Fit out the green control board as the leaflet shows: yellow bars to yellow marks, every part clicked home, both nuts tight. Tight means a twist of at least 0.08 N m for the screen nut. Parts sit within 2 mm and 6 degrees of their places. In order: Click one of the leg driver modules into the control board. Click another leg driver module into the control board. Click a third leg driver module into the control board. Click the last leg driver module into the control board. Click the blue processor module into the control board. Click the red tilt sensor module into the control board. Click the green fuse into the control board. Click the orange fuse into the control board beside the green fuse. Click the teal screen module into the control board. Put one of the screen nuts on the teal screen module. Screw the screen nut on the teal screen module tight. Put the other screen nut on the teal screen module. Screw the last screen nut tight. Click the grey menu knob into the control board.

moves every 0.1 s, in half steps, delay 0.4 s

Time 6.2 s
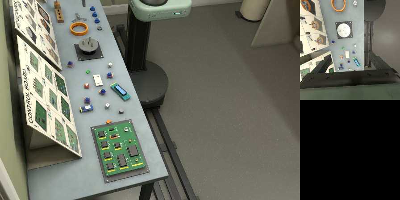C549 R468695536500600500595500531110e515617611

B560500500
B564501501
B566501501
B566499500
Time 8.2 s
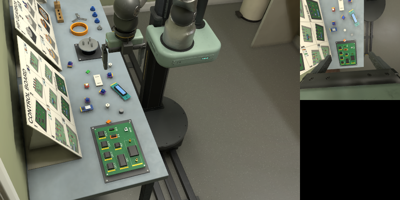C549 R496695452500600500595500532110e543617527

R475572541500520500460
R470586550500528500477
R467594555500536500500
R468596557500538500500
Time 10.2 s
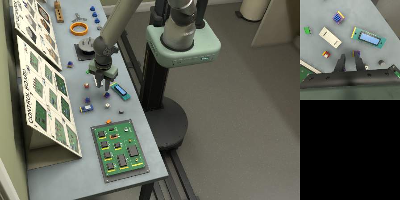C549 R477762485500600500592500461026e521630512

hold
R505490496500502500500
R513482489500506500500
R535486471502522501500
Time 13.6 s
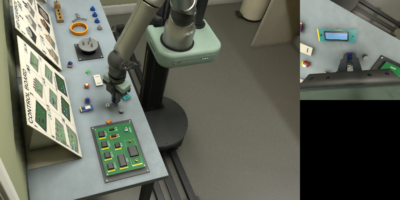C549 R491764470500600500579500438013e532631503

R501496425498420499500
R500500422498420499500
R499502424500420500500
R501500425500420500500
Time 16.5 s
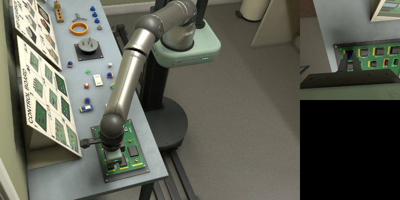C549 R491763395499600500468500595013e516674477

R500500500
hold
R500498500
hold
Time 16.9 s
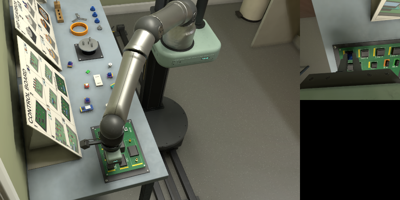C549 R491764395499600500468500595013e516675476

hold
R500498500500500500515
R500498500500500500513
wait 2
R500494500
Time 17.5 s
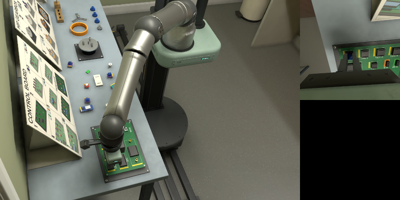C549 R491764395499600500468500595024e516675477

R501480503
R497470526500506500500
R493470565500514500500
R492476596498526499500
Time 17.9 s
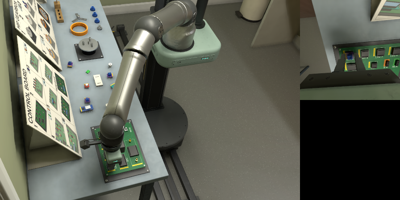C549 R491764395499600500468500595026e516674477

R491488614501542498500
R491496621501552498500
R488500622500554500500
R490500623501554498500
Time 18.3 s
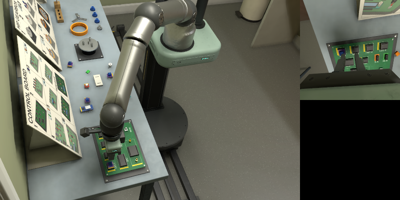C549 R490758408499600499479501598026e514659486

R490500623501556498500
R489500620503556499500
R491500621503554499500
R489500620500554500500
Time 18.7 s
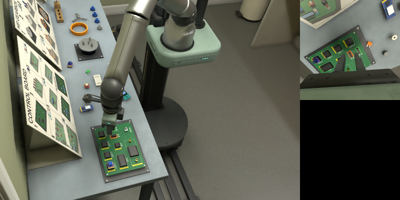C549 R488757435500600499520501598026e516642500

R488500622500554500500
R488500622503556499500
R489500620503554499500
R492500620501552498500
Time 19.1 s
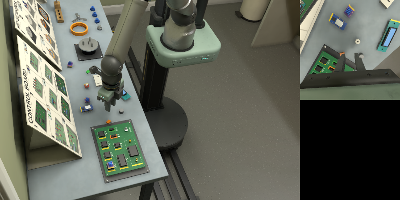C549 R486757462500600499559501581026e519631512

R491504621500552500500
R491510610500542500500
R493516590501526498500
R494522563503514499500
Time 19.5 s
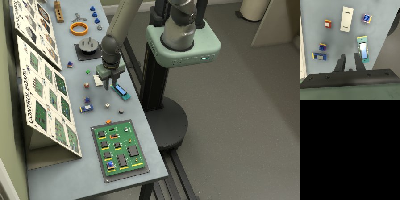C549 R484757492500600500589500545026e522624524

R497526533
R499520511
R498510503500500500500
hold
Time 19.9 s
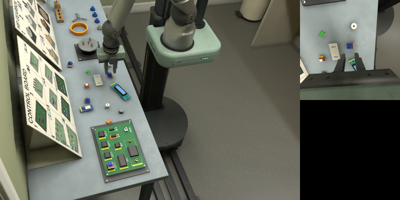C549 R482761509500600500596500528026e520623531

hold
hold
R498508499
R497518501
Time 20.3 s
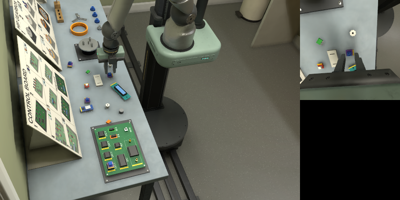C549 R482764511500600500596500527026e518624530

R497520501
R499516502500502500500
R500512500
R498506499
hold
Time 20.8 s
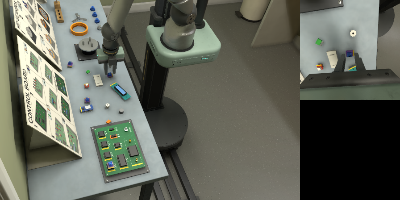C549 R482766511500600500596500528026e515626529

hold
hold
R500500500500500500474
hold
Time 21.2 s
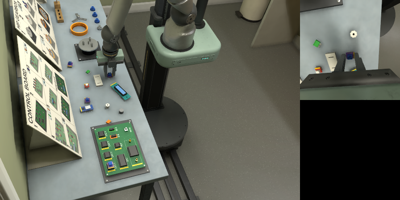C549 R481768511500600500596500527026e514627528

hold
hold
R501494498
R501482498
R502470480500504500500
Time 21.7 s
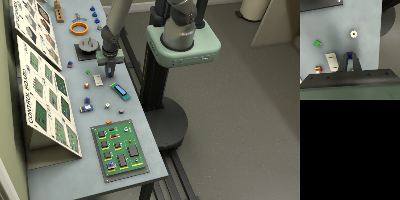C549 R481768511500600500596500527013e514627528

R503460451500512500500
R505464422500526500500
R505476402500542500500
R506490391500550500500
R508498388500552500500
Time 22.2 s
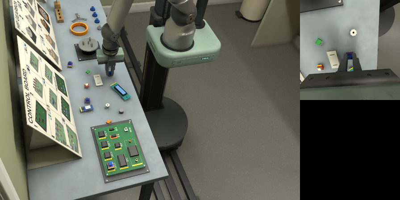C549 R482762506500600500597500523013e519624528

R507500389500552500500
R506500388500552500500
R506500388500552500500
R508500388499552502500
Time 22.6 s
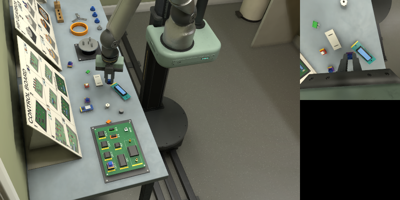C549 R483759486500600500600500492013e525627515

R508500388497554501500
R507500389498554499500
R505502390500552500500
R507502387499552502500
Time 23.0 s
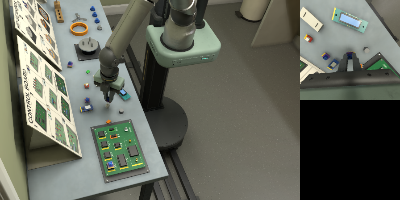C549 R484759461500600501588500453013e530634500

R508500388499552502500
R506500391498548499500
R505504402498538499500
R504506420499524502500
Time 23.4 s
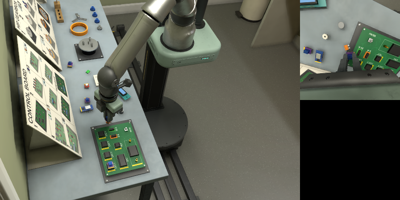C549 R486759436500600501562500422013e535646486

R502510444499512502500
R502516469
R501514487
R500506496
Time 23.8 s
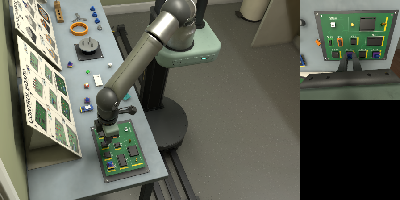C549 R487759413500600501534500406013e536660475

hold
hold
hold
hold
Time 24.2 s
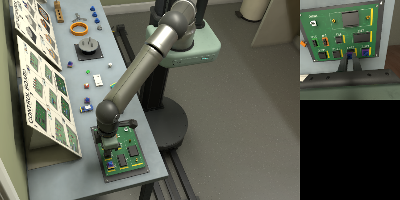C549 R488762406500600500531500405013e536665473

R500502500
R500504500
R500508500
R500510500
R500512500
R500516500
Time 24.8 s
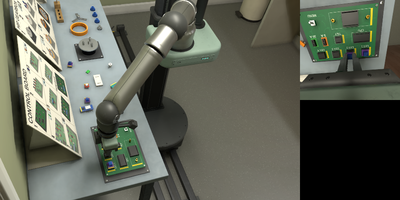C549 R488762406500600500531500405013e535665473

R500520500
R500518500
R500510500
R500500500
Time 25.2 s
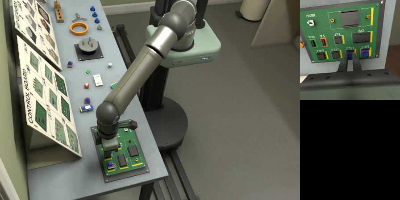C549 R488763406500600500531500405013e535666472

hold
hold
R500498500500500500514
R500498500500500500513
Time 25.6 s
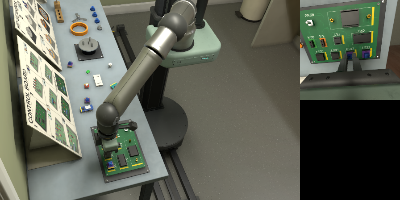C549 R488764406500600500531500405013e535666472

hold
hold
R500492500
R499480502
R489472524
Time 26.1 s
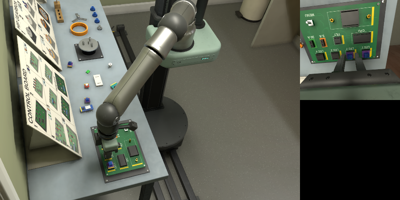C549 R488764406500600500531500405026e535666472

R474470559500502500500
R460478588500504500500
R454490602500506500500
R452498609500508500500e485452540
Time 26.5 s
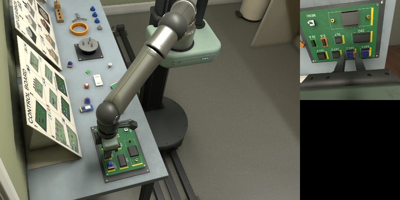C549 R487761407500600500531500405026e536663474

R451498610501510498500e483458539
R451498610501510498500
R449500611500510500500
R450500612502508501500
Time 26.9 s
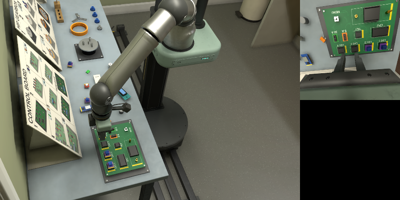C549 R478758427500600500528500404026e533650483

R451500610502508501500
R451500610500510500500
R451500610500510500500
R450500609500508500500
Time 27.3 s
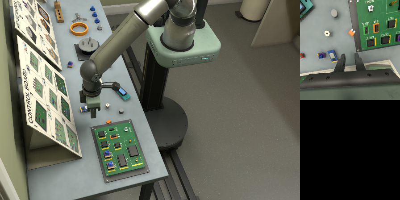C549 R467757452500600499520499402026e527642492

R451500610501508498500
R451500610503510499500
R451500610502510501500
R451502610500510500500
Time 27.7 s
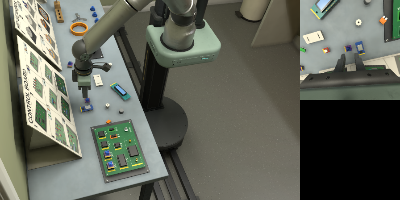C549 R455757480500600499513499401026e519638502

R450504609500508500500
R456510599500506500500
R464518581500504500500
R476522555
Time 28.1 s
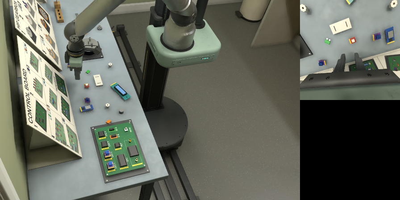C549 R445757505500600500505500400026e510637511

R488524530
R496520511
hold
hold
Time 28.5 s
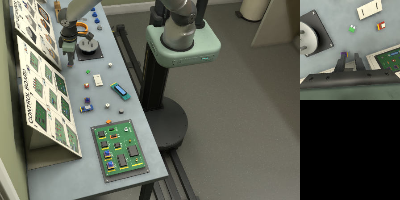C549 R437760522500600500502500400026e501639519

hold
hold
R496510500
R494518499
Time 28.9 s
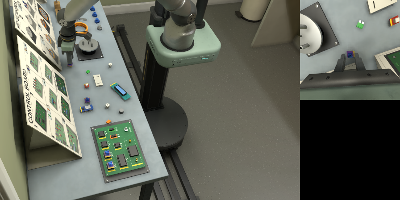C549 R436764524500600500502500400026e500641519

R496520500
R500518500
R500512500
R498506499
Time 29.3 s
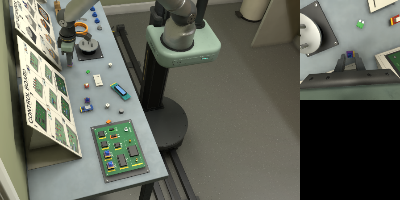C549 R435766524500600500502500400026e498642519

hold
hold
hold
R500500500500502500474
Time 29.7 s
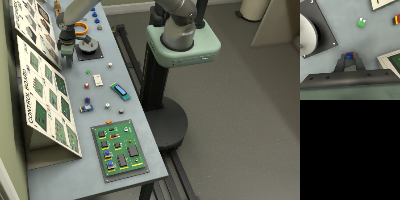C549 R435768524500600500502500400026e497644518

hold
hold
hold
R501492498
R502478497
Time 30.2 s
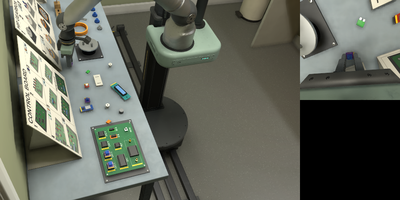C549 R435768524500600500501500400013e497644518

R511466476500498500500
R526460446500496500500
R540466417502494501500
R547480400500492500500
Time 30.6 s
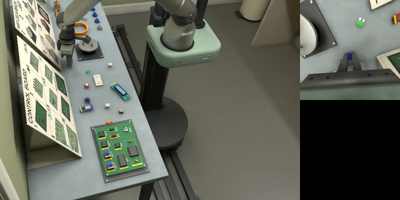C549 R435765523500600500502500400013e498642518

R550492391501490498500
R550498391501490498500
R551500389500490500500
R551500389498490499500
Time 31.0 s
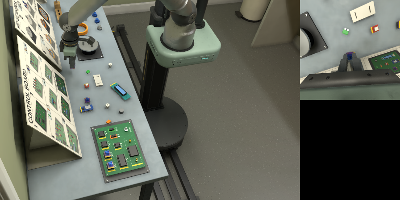C549 R444759504500600500507500400013e508638512

R551500389498490499500
R551500389500490500500
R553500390500490500500
R551500389500490500500
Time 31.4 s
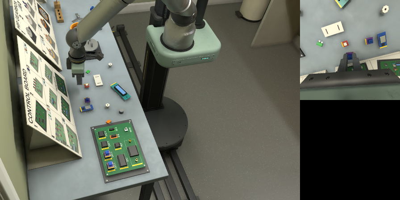C549 R454759482500600500514500401013e517639502

R550500391499490502500
R550500391497490501500
R551500389498490499500
R551500389500490500500
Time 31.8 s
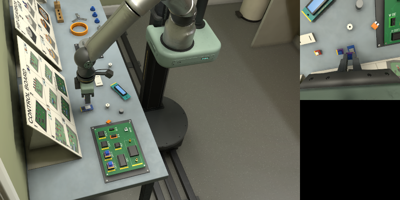C549 R466759457501600501521501402013e525643493

R547504400500492500500
R540506417
R527510440498498499500
R515516465
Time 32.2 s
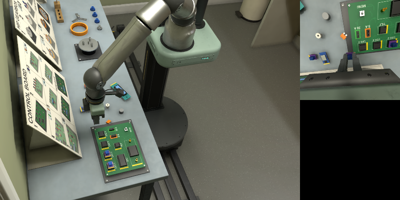C549 R477759432500600500529500404013e532650484

R507514483
hold
hold
hold
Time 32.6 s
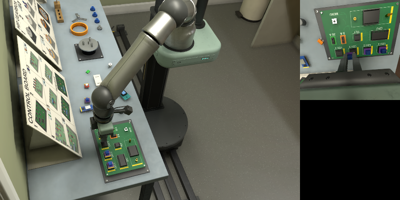C549 R484762418501600500531500405013e534657478

hold
hold
R500502500
R498506499
R498508499
